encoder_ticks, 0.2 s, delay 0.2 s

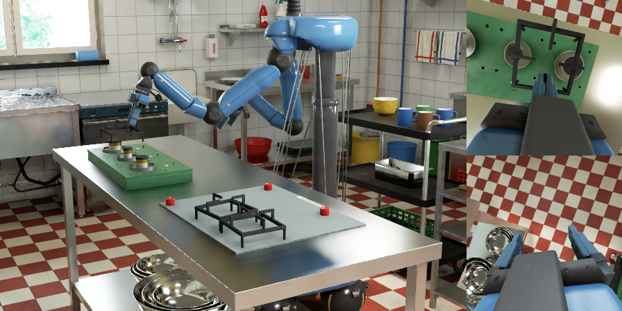R joints 26 -14 140 0 -91 0, 397 -368 35, 51 -25 -82, -43 -90 0, 94. L joints 16 47 85 -7 -110 16, 681 418 185, 32 21 -92, 58 -81 2, 6. Torso joints 610. Base. Camera -46 2979 650, 12 -97 -23, -99 -12 -1
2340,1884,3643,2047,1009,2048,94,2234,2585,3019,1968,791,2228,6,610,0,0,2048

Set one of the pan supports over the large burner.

2342,1883,3645,2049,1009,2047,94,2162,2655,2880,1953,826,2278,0,610,0,0,2048
